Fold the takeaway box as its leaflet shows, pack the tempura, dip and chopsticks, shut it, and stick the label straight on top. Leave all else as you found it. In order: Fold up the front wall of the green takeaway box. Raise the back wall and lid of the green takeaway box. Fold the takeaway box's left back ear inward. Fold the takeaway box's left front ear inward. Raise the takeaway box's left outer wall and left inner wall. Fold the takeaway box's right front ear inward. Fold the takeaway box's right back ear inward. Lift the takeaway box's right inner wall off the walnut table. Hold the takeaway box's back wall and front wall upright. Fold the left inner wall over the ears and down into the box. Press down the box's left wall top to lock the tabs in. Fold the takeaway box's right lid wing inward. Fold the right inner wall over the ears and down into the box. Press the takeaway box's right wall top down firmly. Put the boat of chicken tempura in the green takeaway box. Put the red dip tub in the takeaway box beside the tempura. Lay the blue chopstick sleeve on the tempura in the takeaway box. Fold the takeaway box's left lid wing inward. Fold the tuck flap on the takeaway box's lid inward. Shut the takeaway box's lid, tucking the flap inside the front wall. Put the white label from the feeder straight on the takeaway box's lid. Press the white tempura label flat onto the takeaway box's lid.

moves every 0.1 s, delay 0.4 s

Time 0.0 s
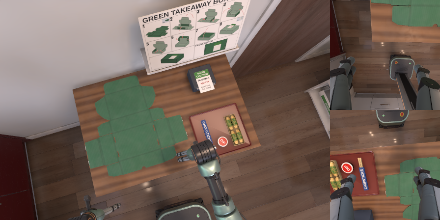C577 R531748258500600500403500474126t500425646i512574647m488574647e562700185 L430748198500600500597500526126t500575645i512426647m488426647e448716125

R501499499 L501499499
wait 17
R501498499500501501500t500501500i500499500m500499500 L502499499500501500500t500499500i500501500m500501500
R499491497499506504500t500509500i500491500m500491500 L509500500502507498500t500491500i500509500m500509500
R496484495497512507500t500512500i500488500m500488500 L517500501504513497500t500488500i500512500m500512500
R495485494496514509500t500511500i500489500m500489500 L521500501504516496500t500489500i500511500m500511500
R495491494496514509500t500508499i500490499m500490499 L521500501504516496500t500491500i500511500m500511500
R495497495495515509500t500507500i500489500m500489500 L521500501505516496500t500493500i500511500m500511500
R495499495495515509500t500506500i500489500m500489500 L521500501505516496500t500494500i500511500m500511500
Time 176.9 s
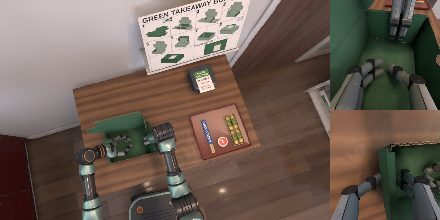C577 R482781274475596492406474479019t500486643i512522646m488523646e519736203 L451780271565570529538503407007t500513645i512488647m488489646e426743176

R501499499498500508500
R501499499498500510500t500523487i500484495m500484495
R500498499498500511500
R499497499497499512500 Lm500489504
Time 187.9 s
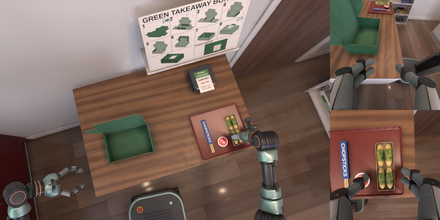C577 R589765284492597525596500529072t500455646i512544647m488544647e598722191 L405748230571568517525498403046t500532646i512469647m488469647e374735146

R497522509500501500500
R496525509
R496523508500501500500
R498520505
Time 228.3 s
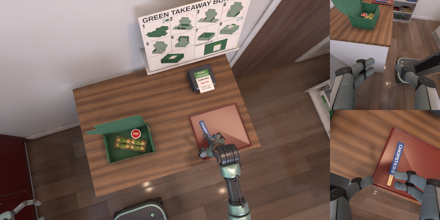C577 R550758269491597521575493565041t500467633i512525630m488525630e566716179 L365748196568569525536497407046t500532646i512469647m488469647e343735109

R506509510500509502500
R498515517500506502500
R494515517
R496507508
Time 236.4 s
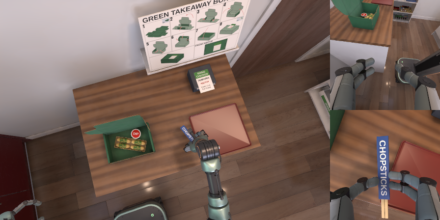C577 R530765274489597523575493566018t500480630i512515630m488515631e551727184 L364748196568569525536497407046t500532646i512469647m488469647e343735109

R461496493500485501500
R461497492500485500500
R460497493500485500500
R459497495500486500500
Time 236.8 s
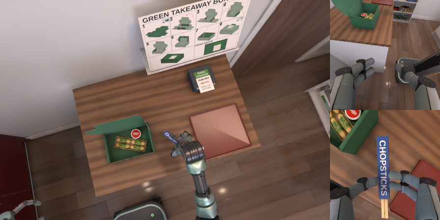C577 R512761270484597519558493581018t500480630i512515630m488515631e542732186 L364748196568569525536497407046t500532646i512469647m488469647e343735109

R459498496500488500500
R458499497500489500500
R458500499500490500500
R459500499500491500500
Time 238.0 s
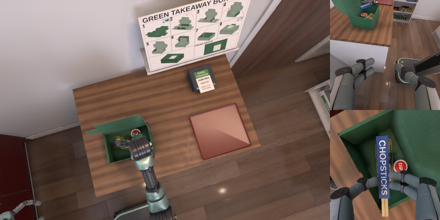C577 R460762268477597509515494599018t500480630i512515630m488515631e497735191 L364748196568569525536497407046t500532646i512469647m488469647e343735109

R502499499
hold
hold
R501500500
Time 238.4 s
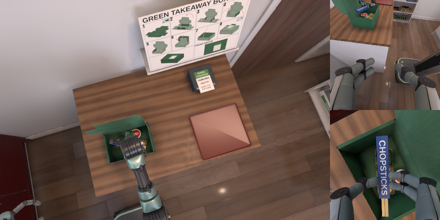C577 R453764269477597510515493599018t500480630i512515630m488515631e491733191 L364748196568569525536497407046t500532646i512469647m488469647e343735109

hold
hold
hold
R501509500
R502519501
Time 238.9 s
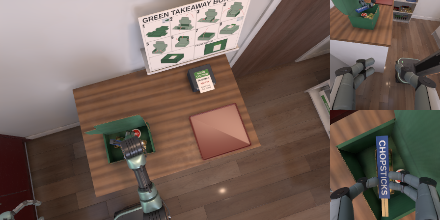C577 R453764269477597510515493599018t500480630i512515630m488515631e491733191 L364748196568569525536497407046t500532646i512469647m488469647e343735109

R502524501
R501522501
R501519500
R501514500500500500500
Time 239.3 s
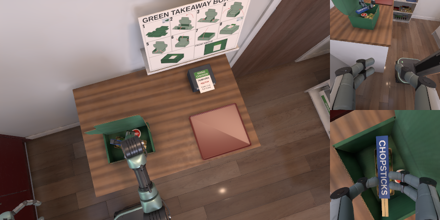C577 R454767269477597510515493599018t500480630i512515630m488515631e491733191 L364748196568569525536497407046t500532646i512469647m488469647e343735109

R501511499
R501508499t500503499i500498499m500498499
R501504499t500501500i500499500m500499500
Rt500499500i500502500m500501500
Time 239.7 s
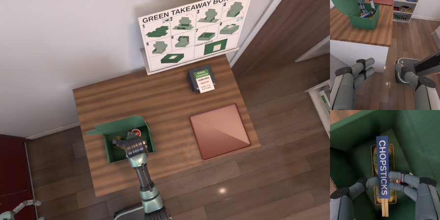C577 R454776270477597510515494599018t500480630i512515630m488515631e492735190 L364748196568569525536497407046t500532646i512469647m488469647e343735109

Rt500497500i500504501m500502500
Rt500496500i500505500m500504500
Rt500494500i500506500m500505500
Rt500494501i500506500m500506500
Rm500505500
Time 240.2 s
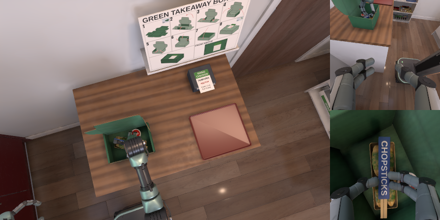C577 R454779270477597510515493599017t500480630i512513630m488515630e492735189 L364748196568569525536497407046t500532646i512469647m488469647e343735109

Ri500503500
hold
Rt500500499i500501500
hold
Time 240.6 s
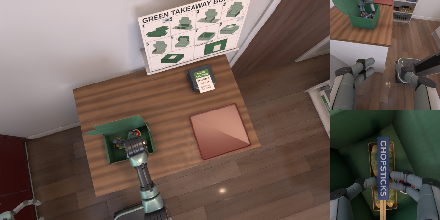C577 R454779270477597510515494599028t500475630i512520630m488520630e492735189 L364748196568569525536497407046t500532646i512469647m488469647e343735109

Rt500502499
hold
Rt500502500
R501498499t500502500
R501493500t500502500
R501486501
R502474499500499501500
R505464495499498503500
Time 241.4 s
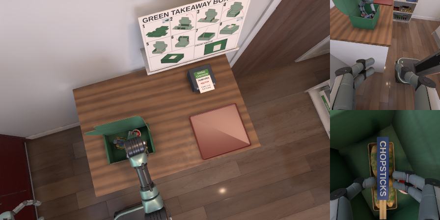C577 R454779270477597510515494599031t500474629i512523630m488523630e492735189 L364748196568569525536497407046t500532646i512469647m488469647e343735109

R509464489498496507500
R511469483497493510500
R513476477496491512500
R514481476496491514500
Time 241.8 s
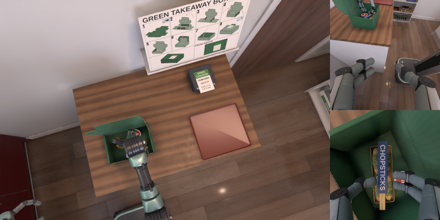C577 R454771270476597509514494599030t500476629i512523630m488523630e492734190 L364748196568569525536497407046t500532646i512469647m488469647e343735109

R514487474496491515500
R514490472497491515500
R513492472497491515500
R512492471497491516500
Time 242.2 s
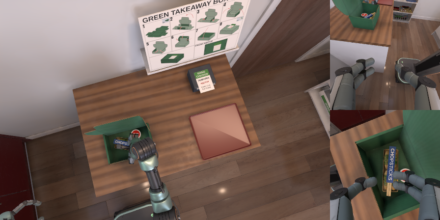C577 R458759262461592502504499600030t500476629i512523630m488523630e501736191 L364748196568569525536497407046t500532646i512469647m488469647e343735109

R512493471497492516500
R512493471497492516500
R512493471498491516500
R512493471498491516500
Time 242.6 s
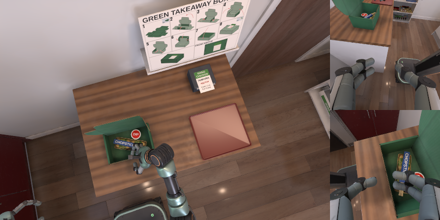C577 R463754250442581492490503599030t500476629i512523630m488523630e517740186 L364748196568569525536497407046t500532646i512469647m488469647e343735109

R512493472497492516500
R511493474497492515500
R506495484499495509500
R502498494
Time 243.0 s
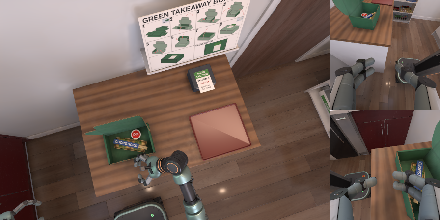C577 R468751237427565482477502597030t500476629i512523630m488523630e535741179 L364748196568569525536497407046t500532646i512469647m488469647e343735109

R500499498
hold
Ri500501501
Rt500490506i500510507m500510507
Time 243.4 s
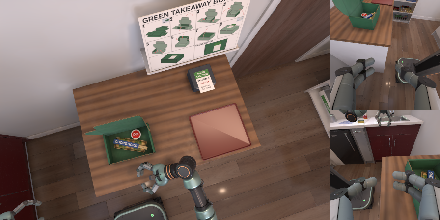C577 R471749229419552473469500595030t500476629i512523630m488523630e546739172 L365748196568569525536497407046t500532646i512469647m488469647e343735109

Rt500465511i500536513m500536513
Rt500439504i500563505m500563505
Rt500434491i500567492m500567492
Rt500453486i500546487m500545487
hold
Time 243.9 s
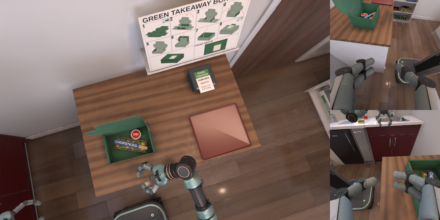C577 R471749229419552473469500595033t500475630i512525632m488525632e546739172 L364748196568569525536497407046t500532646i512469647m488469647e343735109

Rt500491494i500509494m500509494
hold
hold
B505494499
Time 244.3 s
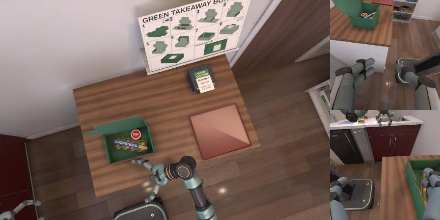C577 R471749229419552473469500595126t500407631i512593635m488593635e546739172 L364748196568569525536497407046t500532646i512469647m488469647e343735109

B513483496
B521471494
R505503505499500501500 B528462492
R505502504 B533455490
